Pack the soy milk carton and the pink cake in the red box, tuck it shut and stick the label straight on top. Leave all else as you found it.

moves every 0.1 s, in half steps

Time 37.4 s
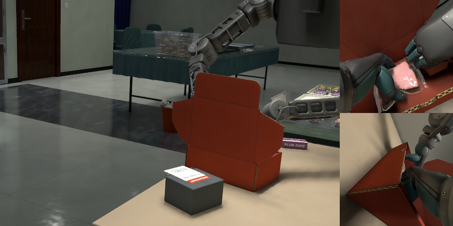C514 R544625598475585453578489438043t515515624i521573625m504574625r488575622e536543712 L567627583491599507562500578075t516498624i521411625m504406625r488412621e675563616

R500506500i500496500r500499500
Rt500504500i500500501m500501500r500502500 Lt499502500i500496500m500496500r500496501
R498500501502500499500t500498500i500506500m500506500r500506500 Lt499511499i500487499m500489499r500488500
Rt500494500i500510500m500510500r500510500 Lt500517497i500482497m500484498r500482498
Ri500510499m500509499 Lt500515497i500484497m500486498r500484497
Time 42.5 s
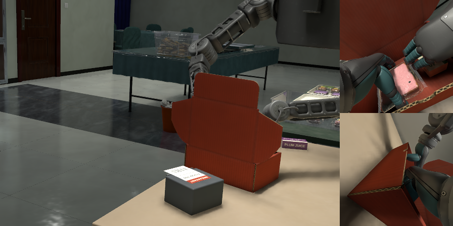C514 R544625598475585454578490438060t515509624i522584625m504585625r488585622e536543712 L567627583491599507562500578096t515516621i521390622m504390623r488389620e675563616

R500438500 L500464500
R498418501i499500500 L501452502
R499406504499502498500 L501442504
R497404509498506494500t500502500i500499500m500499500r500499500 L503432503
R491406519496514487500t500513500i500488500m500488500r500488500 L505424503501500502500e511494482
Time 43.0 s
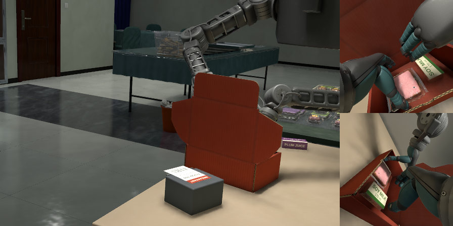C514 R544602599475585454576487436059t515510624i521584625m504584625r488584622e526531716 L567612584491599507562500578096t515516621i521390622m504390623r488389620e677563614

R486410529491522478500 L507420502501498504500i500501501m500502501r500502501e513494481
R484420536490526472500t500502500i500496500m500496500r500495500 L511420501502494508500t500490504i500512504m500513502r500513502
R482430537492526471500t501511499i500495499m500498499r500496500 L515422500501492512500
R480436531492526471500t500502500i500497500m500498500 L518424499503490516500t500491503i500511502m500511501r500511501
R477440528492526471500m500496500 L520422498503488518500t500493501i500512500m500512500r500512500
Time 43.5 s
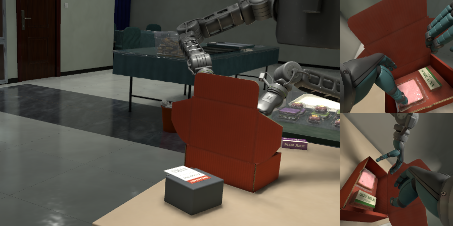C514 R539582607485586452554466423035t515523624i521572625m504574625r488573622e522525732 L570591584480598507557505582088t515506625i521403626m504403625r488403622e683562612

R473446522494528473500t500506499i500495500m500497500 L520422498503486518500t500495500i500511500m500512500r500512500
R470450519496528472500t501518496i500489498m500494499 L521424494504486520500t500492500i500512500m500512500r500512500
R469454513495526470500t500499500i500501500m500499500 L524426489506488519500t500489500i500512500m500512500r500512500e522498496
R465458510497526470500m500501500 L524428482507488517500t500489500i500512500m500512500r500512500e521496492
R465460508498526471500 L522432477506488515500t500489500i500512500m500512500r500511500
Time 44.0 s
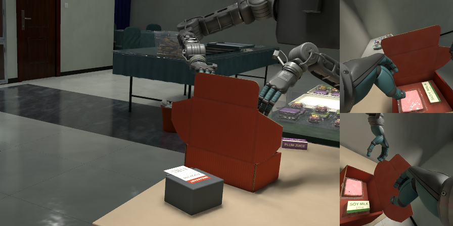C514 R532570611496587451523454415031t515525624i521571625m504571625r488572622e522523742 L575571581463593508545510589055t515493625i521422625m504423625r488422622e688563612

R462462507500528471500t500495501 L523440472508490512500t500490500i500505500m500505500r500505500
R462464505500528471500 L523450466509492510500t500490500i500504500m500504500r500504500
R463466501500526471500 L523456458508494506500t500494500i500501500m500501500
R464470498502526472500 L518466455507496504500t500492499i500508499m500505499
R464474498504528472500 L513472452505498503500t500495500i500501500m500501500
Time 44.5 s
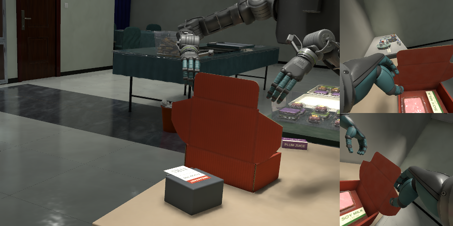C514 R522561612507588452490453412035t515522624i521572625m504572625r488572622e523524746 L580560571457589512539506592035t515480624i521430625m504429625r488428622e690561609

R467478495504528472500 L510482449502500501500t500490498i500506499m500503499
R467480493505528474500 L506490444500502500500t500499500i500497500m500498500
R470486490507528475500 L499500440496506501500
R473490487509530474500 L493508435494510500500
R476496482512530476500 L491516436493512498500
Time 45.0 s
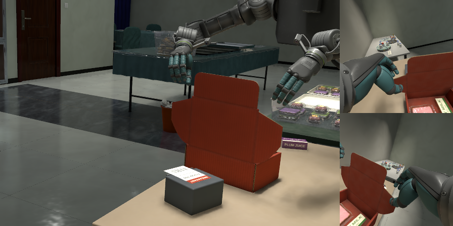C514 R515557610515588454460463416035t515522624i521572625m504572625r488572622e524527743 L581559558457589513543508590034t515477624i521429625m504428625r488428622e690557603

R477504480512530478500 L489518443496512499500
R481510477513530480500 L488524458496508499500
R482516476513530480500 L490526472496506499500
R486526473513528481500 L491532484
R488538472512526484500 L489540491
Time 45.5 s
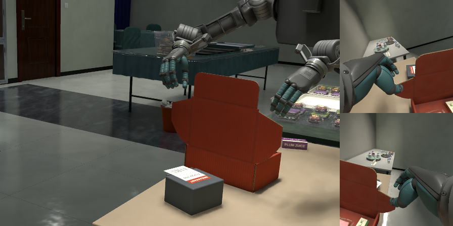C514 R510560604521589460434482427035t515522624i521572625m504572625r488572622e526533731 L578565547459590513549510586035t515478624i521428625m504428625r488428622e688554599

R496536478507518489500 L491536498
L496518501
R499504498502502499500 L500504500
hold
R500500500
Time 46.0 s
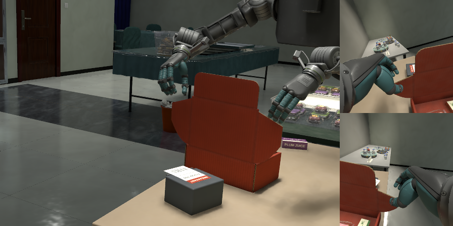C514 R510565601522590461427489432035t515522624i521572625m504572625r488572622e527535727 L577570547459590513549510586035t515478624i521428625m504428625r488428622e688555601

L500500500
hold
R500504500 L500502500500502500500
R501520498e500500500 L501512498
R503536495 L501524498500500500500
R504542493 L498530501
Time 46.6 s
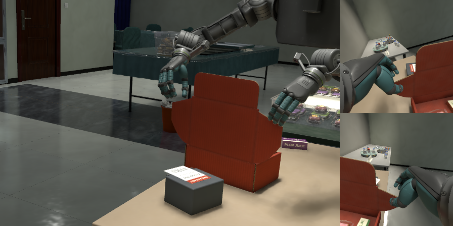C514 R510568601522590461427489432035t515522624i521572625m504572625r488572622e528536727 L577571547459590513550510586035t515478624i521428625m504428625r488428622e689556601

R506540492t500505500i500495500m500496500r500494500 L494526502t500496500i500504500m500504500r500505500
R505532490 L492522502
R505526488t500505500i500495500m500496500r500494500 L492520502t500496500m500504500r500505500
R504516493t500504500i500495500m500496500r500494500 Lt500496500i500504500m500504500r500505500
Rt500504500i500495500m500496500r500494500 L498504501i500504500m500504500r500505500
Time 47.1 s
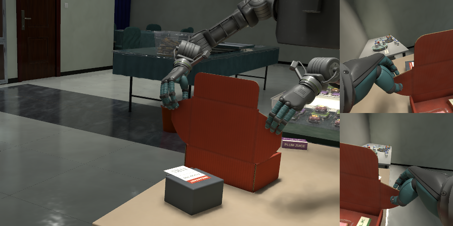C514 R511576599522590461427489432025t515527624i521567625m504568625r488566622e530539724 L576577547459590513550510586027t515474624i521432625m504432625r488433622e688557602

Ri500495500m500496500r500494500 Lt500497500i500504500m500504500r500505500
Rt500504500i500495500m500496500r500494500 Lt500496500i500504500m500504500r500505500
Rt500504500i500495500m500496500r500494500 Li500504500m500504500r500505500
Rt500504500i500495500m500496500r500494499 Lt500496500i500504500m500504500r500505500
Rt500504500i500494500m500495500r500494499 Lt500496500i500504500m500504500r500505500
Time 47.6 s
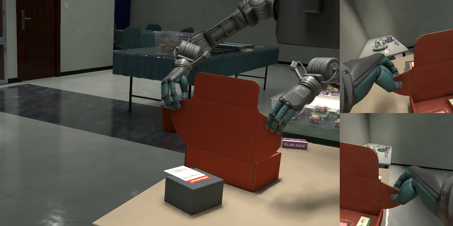C514 R511577599522590461427489432011t515533624i521558626m504561625r487556622e530539724 L576577547459590513550510586014t515468624i521439625m504439625r488442622e688557602

Rt500504500i500494500m500495500 Lt500496500i500504500m500504500r500505500
Rt500504500i500494500m500495500r500497500 Lt500496500i500504500m500504500r500505500
R502500499500504500500t500499500m500495500r500501500 L501500502500496500500t499496500i500504500m500504500r500505500
R505500503501514498500m500495500 L504500505504486499500t499496500i500504500m500504500r500501500
R508500506505526494500t500503499i500498499m500497500r500499499 L505500509505474496500t500501500i500505500m500505500e489510514
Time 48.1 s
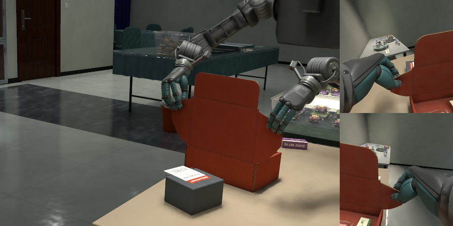C514 R511577599521590461425489435003t515534625i521551626m504553625r487554622e531540724 L576577548459590512546510588004t515464625i521445625m504445625r487447623e687557603

R511500507505532494500t501519494i499490496m500497498r501497499 L505500509507468496500i500505500m500505500r500500499
R510500505505532496500t503532486i498483492m501494496r501495498 L505502509507468496500t501488496i500504498m500501499r500504498
R510500505505532496500t505539480i498479489m501491494r501493497 L505502511506468498500t503472489i499511494m501504497r501505498
R508498506505532494500 L503502512505470496500t506460480i499516490m501507495r501507497
R510498505504530493500i497479489 L503502512508470498500i499516491m501510494r501508497
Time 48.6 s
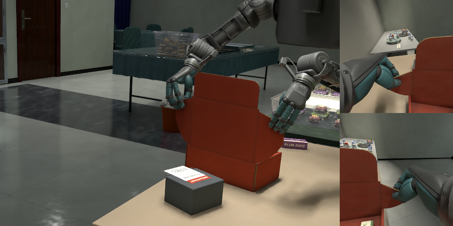C514 R514577601514590460409495458000t514538624i521549625m505552624r487555622e535544721 L577577550459591505520504598000t514462624i520450624m504447625r487445623e682560609

R510500505503530491500t506536481r501492496 L503500512510470497500i499517491r501509496
R512500507503530491500 L503502512512470499500
R514502506503528491500e511506480 L504502513512472499500e484496501
R514500504503528491500 L504502513510472499500r502507497e489492491
R514500504503528489500 L503502512510472499500e488494493
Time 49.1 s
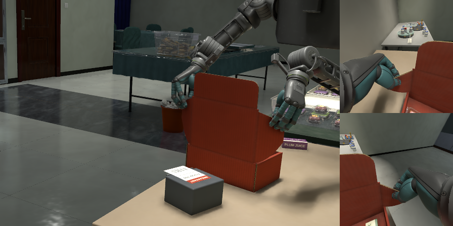C514 R516576602511591459402504483000t514538624i521549625m505552624r487554621e538547716 L578577553459591503495495600000t515461624i521450624m505448624r487446622e677561611

R516500504503528489500 L500502515511472501500e484494494
R513500502503528489500 L498502515511474501500e486490489
R515500500501526489500t507537480m500492496r502494498 L498502515511474501500e489488484
R515500500499526490500 L498502513511474503500e489488484
R515500502499526490500 L498502515511474503500r500505498e487488485
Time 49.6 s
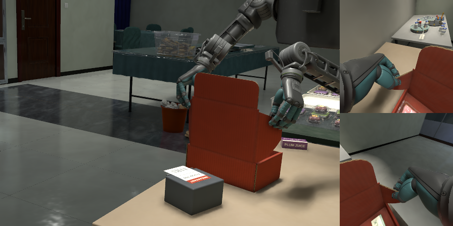C514 R520577603509590458401513507000t515538624i521549625m504552624r488554621e542549711 L578577556458591501472486595000t515461624i521450624m505448624r488447621e674558608

R516500499500528487500 L496502516511472503500e485490490
R520500496498532486500 L492502517514468504500e478492496
R521500494495534485500 L491502519515466508500e471496507
R523500493495536485500 L489502520515464508500e468500518
R523500493495536485500i498478488r500496498 L489502520515462508500e463502523
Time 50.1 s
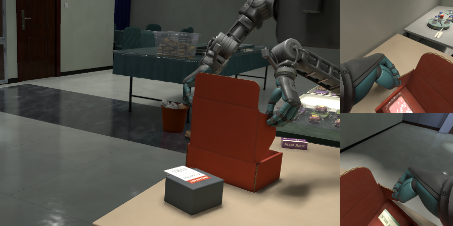C514 R523577603508588454408524531000t515538624i521549625m504552624r488553621e548552704 L577577560454589499450476583000t515461624i521450624m505448624r488448621e669557608

R520500490492536486500 L486502517513464509500
R519500488490534486500 L486504517512468511500
R519500486490532486500 L484504517510468512500
R520502490488526489500e513502488 L489506518508472512500
R523510506483514499500e506512521 L499512523498484513500
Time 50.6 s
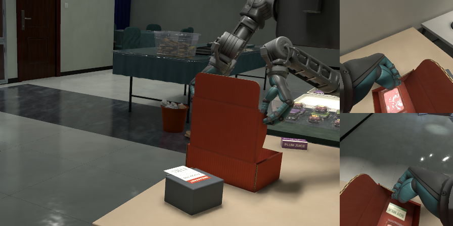C514 R528577600501585447425536556000t515537624i521550625m504553624r488552621e554553697 L574577564449585491430464561000t516462624i521449624m505447624r488449621e661557614

R527516519479504508500e507526552 L513518530486494517500
R533522528476498511500 L521524537480500518500
R531524528475496514500 L523526535480502518500
R526528526477492513500 L520528532480506516500
R524532526477488513500 L521532529479508513500
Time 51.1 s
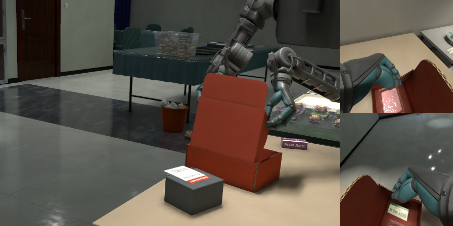C514 R533581606489573433422536552000t515537624i521550625m504553624r488552621e556560712 L579581570439575474431466564000t516462624i521449624m505447624r488448621e674565621

R524534526479486514500 L521534529478508511500
R524536526479484514500 L521536527478508511500e562514513
R519534523483482513500 L519534522477510507500
R516534520486480515500 L518534518478510502500
R514534519487478514500 L515532516477510500500
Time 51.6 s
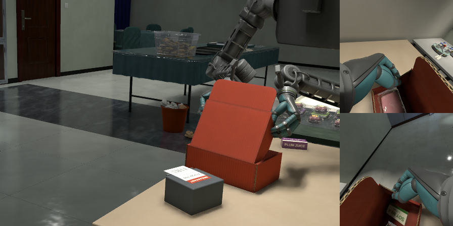C514 R536587613486559421412529538000t514537624i521550625m504553625r488553621e557562730 L584588575432563462437477574000t515461624i521449624m505448624r488449621e688568624

R513532517489480512500e488490551 L513530515480510502500i498518490m500508496r500502499
R510522512t508538480m501491496r500497499 L507522510t504463480
L501512504498504499500
hold
hold
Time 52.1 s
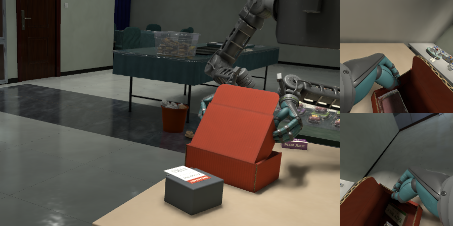C514 R537590615487554417408525531000t515537624i521550625m504552625r487551621e556562736 L586591577431559458440484578000t515461624i521450623m505448624r487448621e693568625

Rt505527489i498484493m500495498r500499500
Rt501507498i500496498m500499499r500499500
Rt500499500i500502500m500502500r500502500
Rt500497500i500504500m500504500r500504500
R504502499501494498500t500495499i499508500m500507500r500505500
Rt501482499i500520500m500514500r500520500
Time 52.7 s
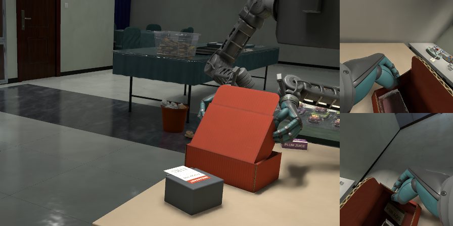C514 R538591615489554417408526529007t514533625i522554625m504556625r487555621e556561736 L586592577431559458440484578000t515461624i521449623m505448624r487448621e693568625

Rt501473500i498536498m500525501r500525501
Rt500467500i498540498m500530501r501532501 L499502502
Rt500478500i499526499
Ri500510500m500517499r500517499
Ri501500501
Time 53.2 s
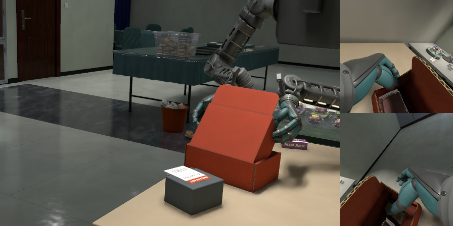C514 R538591615490555417408526528081t515498624i520597625m504592625r488593622e555561736 L585591577431559459440484578000t515461624i521450623m505448624r487448621e693568625

hold
Rm500502500
hold
R504498505
R510490520
R517482537
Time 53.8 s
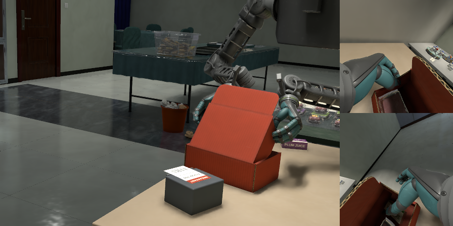C514 R539590616490555417408526528083t515498624i521595625m504596625r487596621e555561738 L585591577431559459440484578000t515461624i521450623m505448624r487448621e693568625

R520476548
R510474549502498499500
R484474536505494496500e469474536
R450478521511490495500e450462523 Lt506463479i498517491m500509495
R416478504515486494500e438454508
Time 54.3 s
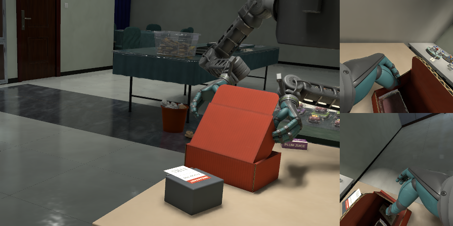C514 R535583626496559420407527525083t515498624i521595625m504596625r487596621e550556747 L585591577430559459440484578000t515461624i522450623m505448624r487448621e693568625

R399480490518482491500
R400484479517480489500
R414488469515478487500
R435492457513478488500
R452492443511476488500e468476441
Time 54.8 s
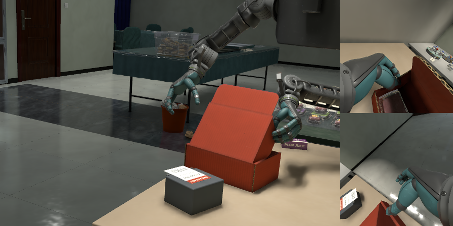C514 R514581618517569430406534511083t515498624i521595625m504596625r487596621e537546741 L585591577431559459440484578000t515461624i522450623m505448624r487448621e693568625

R472496425511472486500
R485498413508470483500
R504504401507468481500
R516508399504466480500
R526514403504466480500
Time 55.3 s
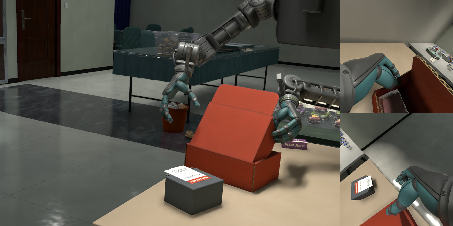C514 R515582595546568443414549487083t515498624i521595625m504596625r487596621e534543717 L585591577431559459440484578000t515461624i522450623m505448624r487448621e693568625

R530520412504468478500
R538528422503468476500
R543534433503470476500
R546538443501472477500
R548540450502476479500
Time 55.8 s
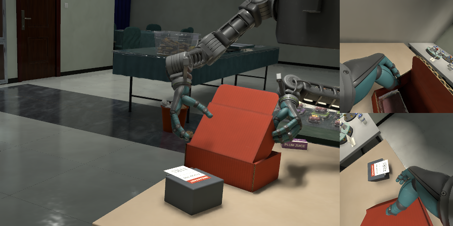C514 R526589577573556461433566467083t515498624i521595625m504596625r487596621e541538691 L585591577431559459440484578000t515461624i522450623m505448624r487448621e693568625

R547540461503480480500
R546536472501484483500
R545536489500490487500
R545534503500494494500
R541530513
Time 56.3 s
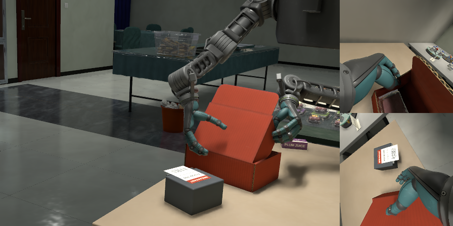C514 R538597572583547470445573461083t515498624i521595625m504596625r487596621e550534677 L585591577431559459440484578000t515461624i522450623m505448624r487448621e693568625

R534522515
R517512509
R506504505
hold
hold
hold
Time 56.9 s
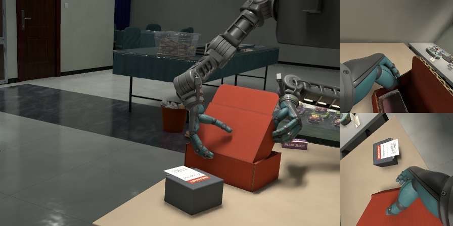C514 R542600574583547470444573461083t515498624i521595625m504596625r487596621e550539681 L585591577430559459440484578000t515461624i522450623m505448624r487448621e693568625

R499500502500502500500 Lt504466483i497515493m500508496r501502500
R496500507 Lt502483494i498507497m500504498r500501500
R497502509500504500500 Lt500501500i500499500m500499500r500499500
R496502507 L502500501
R497502505500502500500 L514494511t500502500i501497500m500497500r500497500
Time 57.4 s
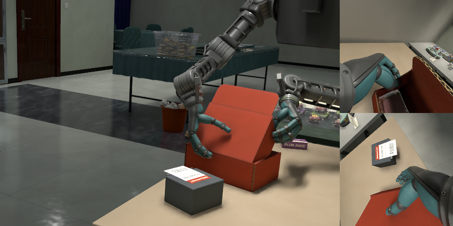C514 R542600576582547468443573462083t515498624i521595625m504596625r487596621e549540684 L586591577431559459440483578001t516464625i522448623m505447624r487447621e693568625

L529484521t500503499i501496500m500495500r500495500
L541476532t499516499i501481501m500483500r500483500e539500505
L545470541497502497500i499480502m500485501r500484500e543498506
L536462550489506493500t500511500i499486501m499488501e533498505
L523460556481510487500i498495501m499495501r500494500
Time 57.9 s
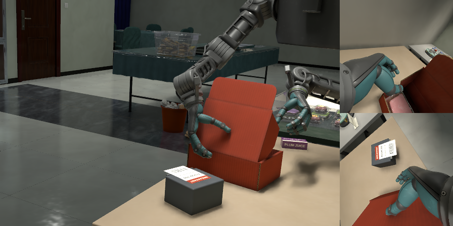C514 R542600576582547468443573462083t515498624i521595625m504596625r487596621e549540684 L595585586431560459441487580034t515478624i522429625m505430625r487430621e702568627

L507460558476512482500r500498500
Rt499501500 L496460557473514479500
L489462553473516479500
L485464548471518479500
L483466542471518479500e480498483
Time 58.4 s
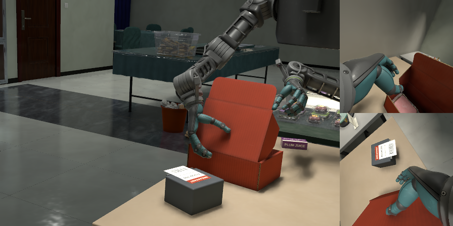C514 R541600576582547468443573462082t515499624i521595625m504596625r487596621e549540684 L594574601437561453455520587035t515479624i521428626m504429625r487428621e700568627

L482468537472516481500
L481468528472516481500
L481470527470518482500
L480470523470518482500
L479470521470518482500
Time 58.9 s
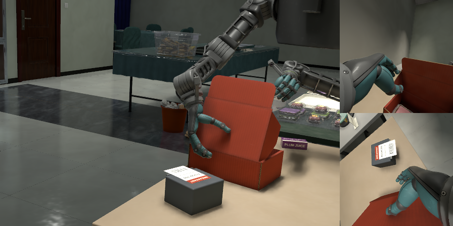C514 R541600576582547468443573462082t515499624i521595625m504596625r487596621e549541684 L590566608439559447471546584035t515479624i521428626m504429625r487428621e695567622

L478470517470516482500
L477472515470516482500e481488472
L475474514469516480500e481486470
L474474510469516480500e483486470
L473476506470516482500
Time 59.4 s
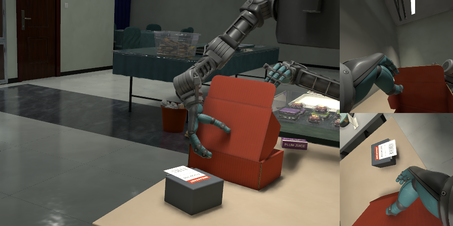C514 R541600576582547468443573462082t515499624i521595625m504596625r487596621e549540684 L583558611441553439495573568035t515479624i521428626m504429625r487428621e690564616

L471478502470516482500
L468480499470514482500
Rt500499500 L465482494469512480500
L461484489467512481500
L459488483470512482500
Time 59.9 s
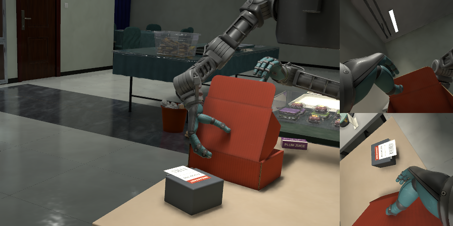C514 R541600576582547468443573462082t515498624i521595625m504596625r487596621e549540684 L575553610442546433515587547035t515479624i521428626m504429625r487428621e686561609

L461498480473512485500e482478466
L465508479477508486500
L479508485487504491500
hold
L500500500
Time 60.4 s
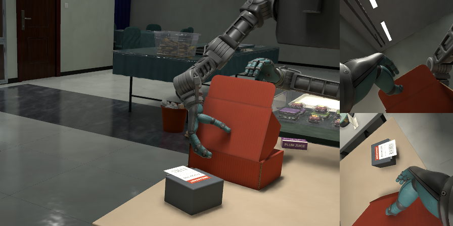C514 R541600576582547468443573462083t516498624i521595625m504596625r487596621e549541684 L568554606442541429526591531035t515479624i521428626m504429625r487428621e683557604

hold
R498498501t499506500i500494500m500494500r500493500 L502500499502500501500
R485490498t500512500i500488500m500488500r500487500 L510506497514498506500
R470482496500502500500i500488500m500488500r500487500 L519510492528494509500
R457472496501502502500t500511500i500488500m500488500r500487500 L524512491534490511500
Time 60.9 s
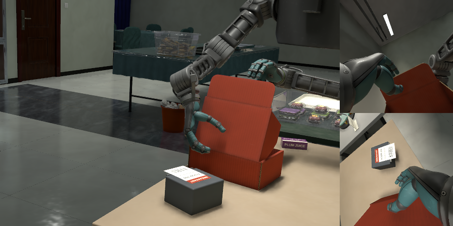C514 R537597576582547467443573463060t515508624i521584625m504584625r487583621e548539683 L570555605442547433521588544035t515479624i521428626m504429625r487428621e684558605

R450468500500504506500t500510500i500488500m500488500r500488500e477474500 L526512490537488512500
R447460511500512513500t500510500i500490500m500489500r500495500 L528512490535486513500
R449456525499518519500t500509500i500495500m500495500r500495500 L528510488535486513500
R454454536499522523500t500503500i500497500m500497500 L528512488535486513500e515510514
R458454542497524526500t500503500 L527512486534486515500
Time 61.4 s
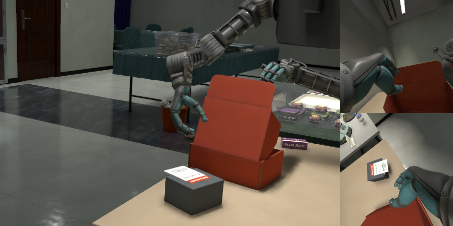C514 R524587580569558457428563471038t515520625i521573625m504573625r487573621e540538692 L577559602443560444504570571035t515479624i521428626m504429625r487428621e689562610

R462454549497526526500t500503499i500496499m500498499 L528510481534484515500
R467454558497526524500t500501500i500499500m499500500 L530510483533482513500
R472456567498528521500t500501500m500500501 L530510483531482514500
R474456574500530521500 L530510481531482514500
R479458583502530520500i500501500 L529508477532482516500
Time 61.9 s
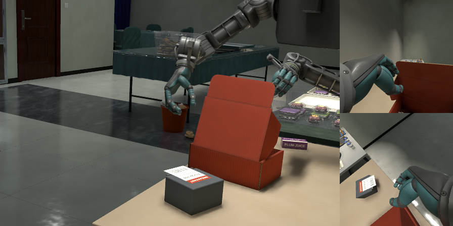C514 R515575597541570442411545491035t515522624i521571625m504572626r487573621e532540714 L585562598443568454484546587035t515479624i521428626m504429625r487428621e693564615

R486462587501530518500m500500499 L527508478532480516500e511506516
R499470582501528516500m500500499 L524510476529480514500
R513476567500526515500 L524510474529480514500
R528482552500522513500 L523510470529480514500
R542488542497522511500 L518510468532482516500
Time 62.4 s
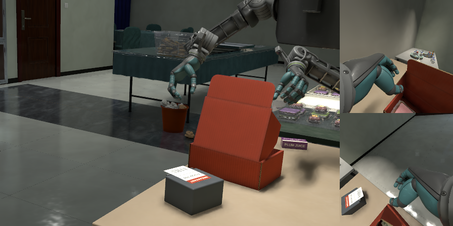C514 R515569613518574435406533511035t515522624i521572625m504572625r487573621e531540731 L591564592440571462466521592035t515479624i521428626m504429625r487428621e696566620

R562494532497522511500e512516513 L513512465530482516500
R579500520497522511500 L510512464530480516500
R581506512497518509500 L505516461530480516500e491504511
R570514504496516507500 L500520458530482516500
R551524495497512505500 L494530460525484514500
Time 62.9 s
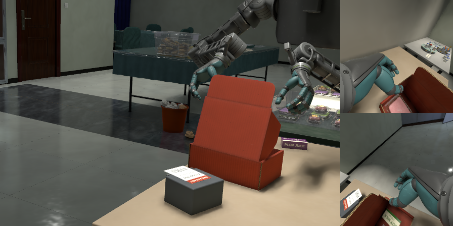C514 R532569619500572431407525527035t515522624i521572625m504572625r487573621e536547731 L592568583435571471450489586035t515479624i521428626m504429625r487428621e694568624

R533528490499508504500 L490538467520488511500
R515520494 L492526479511492507500
hold
R502502499 L500502500
hold
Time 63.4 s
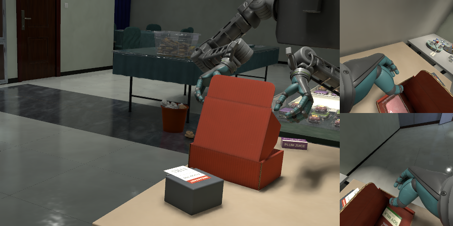C514 R536573618496572431408524530035t515522624i521572625m504572625r487572621e540550729 L591573578433569473445479581035t515479624i521428626m504429625r487428621e693568626

hold
hold
R496516495 L494516500502498499500
R497532490499502498500 L489534497504496501500
R498540486 L484540494503496503500
